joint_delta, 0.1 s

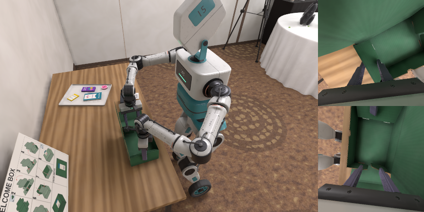R joints 83 14 -90 87 83 -88 -19, 460 -15 88, 1 0 -100, 100 4 1, 63. L joints 72 48 -81 106 78 -89 40, 441 214 63, 0 -1 -100, -31 -95 0, 46. Torso joints 351. Base. Camera 559 840 953, -23 -73 -65, -95 31 0

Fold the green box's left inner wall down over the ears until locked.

R489501491499494509499502 L500500498497497498497470 T499 B500500500
